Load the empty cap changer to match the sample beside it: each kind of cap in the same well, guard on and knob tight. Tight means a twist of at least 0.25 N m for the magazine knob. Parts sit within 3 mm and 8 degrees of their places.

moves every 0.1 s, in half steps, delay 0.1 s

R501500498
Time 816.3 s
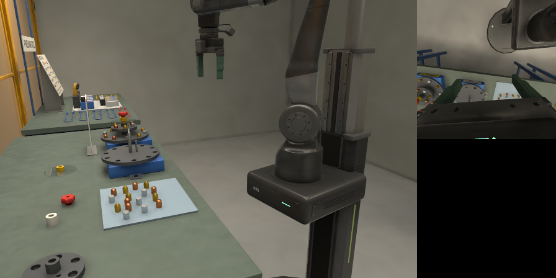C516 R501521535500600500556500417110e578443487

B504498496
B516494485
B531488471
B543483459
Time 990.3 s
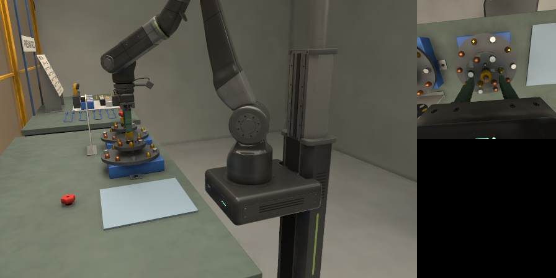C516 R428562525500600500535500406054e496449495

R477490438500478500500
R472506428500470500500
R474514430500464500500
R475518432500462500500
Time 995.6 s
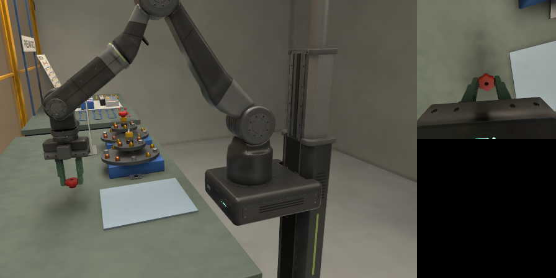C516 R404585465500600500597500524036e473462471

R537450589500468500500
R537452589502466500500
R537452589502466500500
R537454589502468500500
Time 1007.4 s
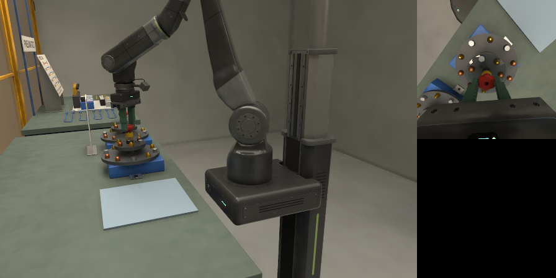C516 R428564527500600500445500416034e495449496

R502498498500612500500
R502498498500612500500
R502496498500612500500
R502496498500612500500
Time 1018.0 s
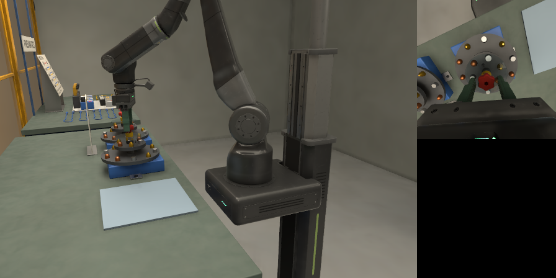C516 R428565527500600500527500404047e495449496

R502498498500388500500
R502498498502388500500
R502500498502388500500
R502500498500388500500
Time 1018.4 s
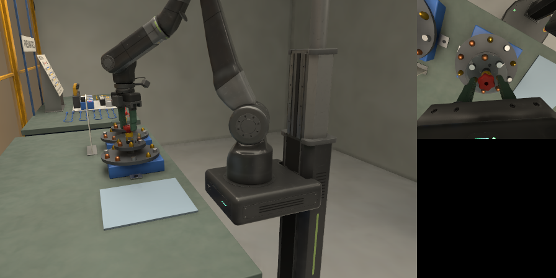C516 R428565527500600500589500455047e495449496

R502498500500388500500
R502498500500388500500
R502498498500390500500
R500500498500390500500
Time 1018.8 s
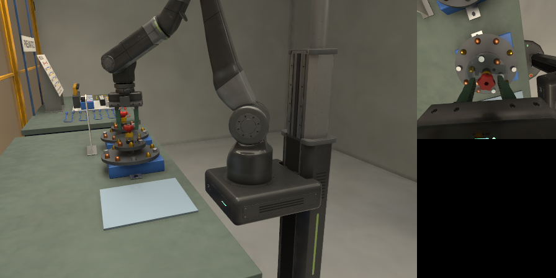C516 R428565527500600500594500535047e495449496

R500498498500396500500
R502498500500434500500
R502498500500474502500
hold
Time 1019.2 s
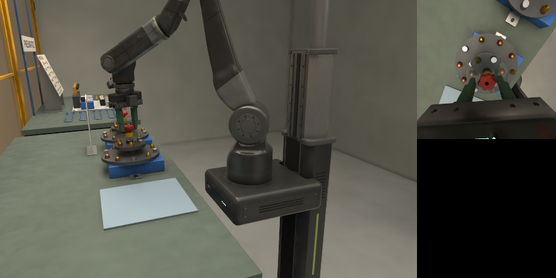C516 R428565527500600500558500581047e495449496

R502500498500500500476
hold
hold
hold
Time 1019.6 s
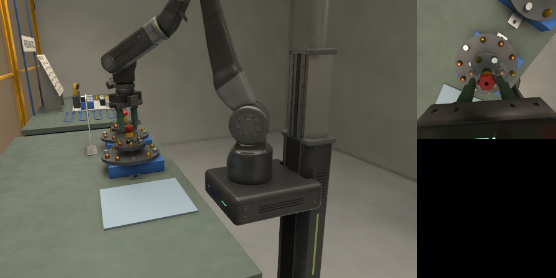C516 R428565527500600500557500582036e495449496

R502498498500508500500
R502498498500546500500
R502498498500588500500
R502498498500608500500
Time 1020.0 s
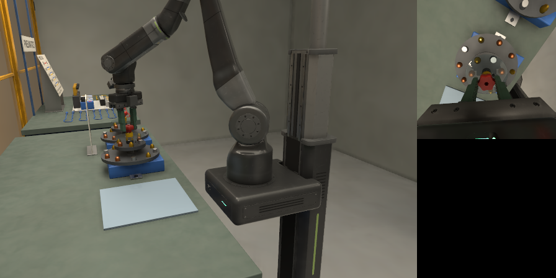C516 R428565527500600500574500567036e495449496

R502498498500612500500
R502498498500612500500
R502498498500612500500
R502498498500612500500
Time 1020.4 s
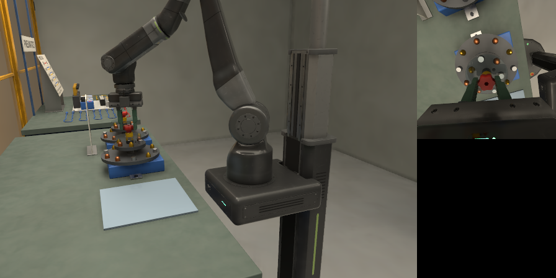C516 R428565527500600500600500491036e495449496

R502498498500612500500
R502498498500612500500
R502498498500612500500
R502498498500612500500
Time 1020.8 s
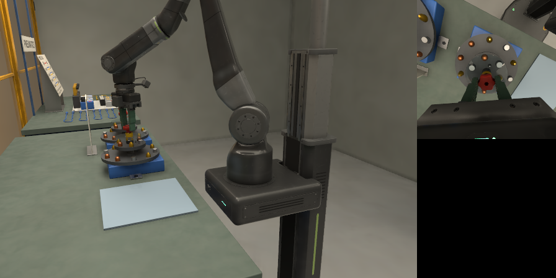C516 R428565527500600500561500421036e495449496

R502498498500612500500
R502498498500612500500
R502496498500612500500
R502496498500612500500
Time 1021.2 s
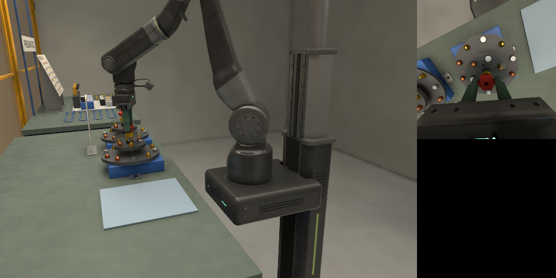C516 R428565527500600500483500401036e495449496

R502496498500612500500
R502496498500612500500
R502496498500612500500
R502496498500612500500
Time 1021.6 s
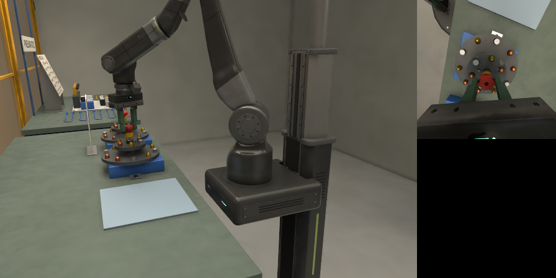C516 R428565527500600500416500445036e495449496

R502496498500612500500
R502496498500612500500
R502496498500612500500
R502496498500612500500
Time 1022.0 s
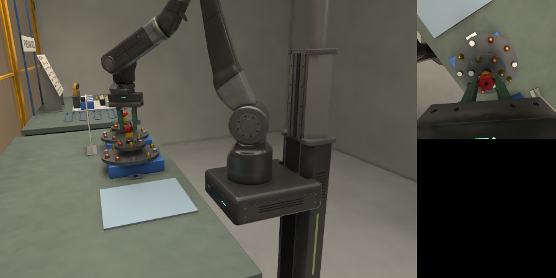C516 R428565527500600500403500525036e495449496

R502496498500610500500
R502496498500610500500
R502496498500608500515
R502496498500582500511
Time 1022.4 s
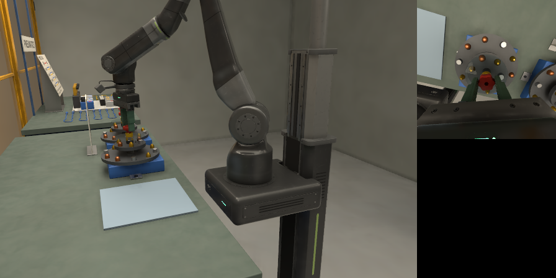C516 R428565527500600500451500587036e495450496

R502496498500552500500
R502498498500526500500
hold
hold
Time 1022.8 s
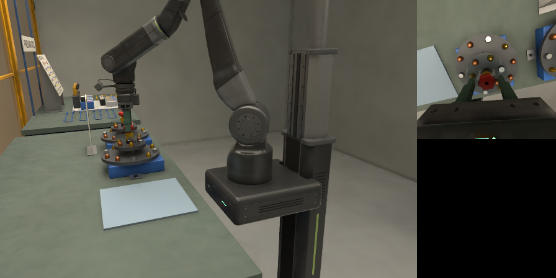C516 R428565527500600500484500599047e495449496

hold
hold
R502500500500484500500
R502500500500464500500
R502500498500432500500
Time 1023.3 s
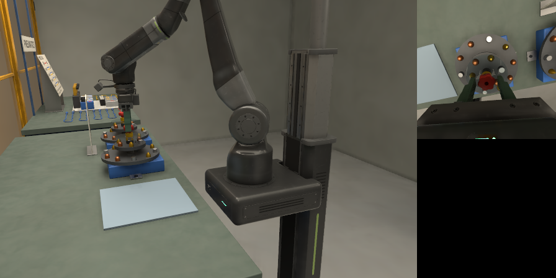C516 R428565527500600500471500596047e494450496

R502500498500404500500
R502498498500390500500
R502498500500388500500
R502498500500386500500
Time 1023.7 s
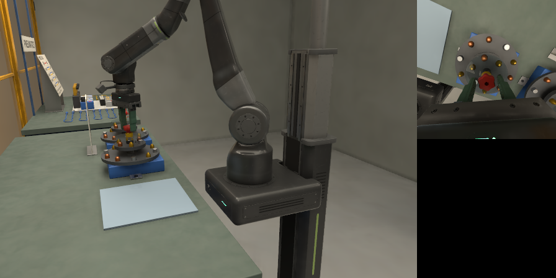C516 R428565527500600500413500550047e495450496

R502500498500386500500
R500500498500388500500
R500498498500388500500
R502498500500388500500
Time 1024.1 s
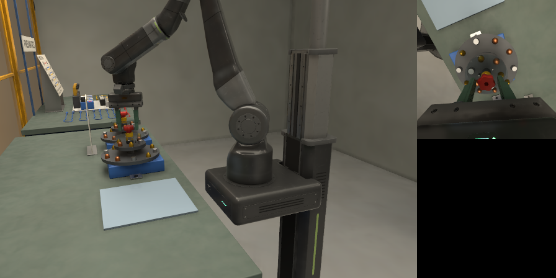C516 R428565527500600500405500469047e494450496

R502498500500388500500
R502498498500388500500
R502498498500386500500
R502500498500386500500
